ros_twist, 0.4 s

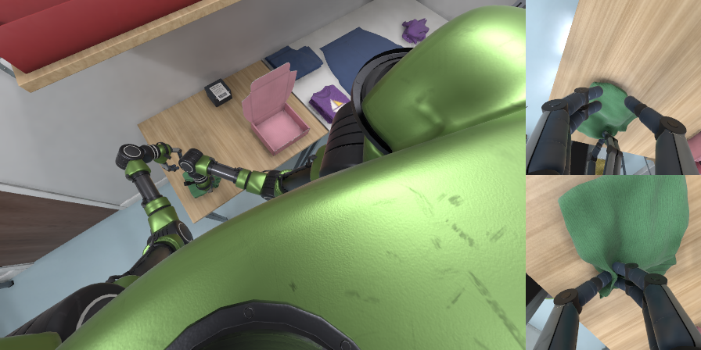R 424 57 844, 20 -7 -98, 92 -32 21, 0, tips 0 -10 145, 12 7 147, -12 6 147. L 580 131 903, -4 -13 -99, 43 -90 10, 30, tips 0 24 145, 12 -23 147, -12 -23 147. Base. Camera 77 -28 1700, 26 -18 -95, -56 -83 0

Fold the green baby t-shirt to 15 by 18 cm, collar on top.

right_twist: {linear: {x: 0.028, y: 0.032, z: 0.048}, angular: {x: 0.00, y: 0.00, z: -0.01}}
right_gripper: {position: 0.000}
right_thumb: {thumb_x: 0.000, thumb_y: 0.000, thumb_z: 0.000}
right_index: {index_x: 0.000, index_y: 0.000, index_z: 0.000}
right_middle: {middle_x: 0.000, middle_y: 0.000, middle_z: 0.000}
left_twist: {linear: {x: 0.000, y: 0.000, z: 0.000}, angular: {x: 0.00, y: 0.00, z: 0.00}}
left_gripper: {position: 0.030}
left_thumb: {thumb_x: 0.000, thumb_y: 0.000, thumb_z: 0.000}
left_index: {index_x: 0.000, index_y: 0.000, index_z: 0.000}
left_middle: {middle_x: 0.000, middle_y: 0.000, middle_z: 0.000}
cmd_vel: {linear: {x: 0.000, y: 0.000}, angular: {z: 0.000}}
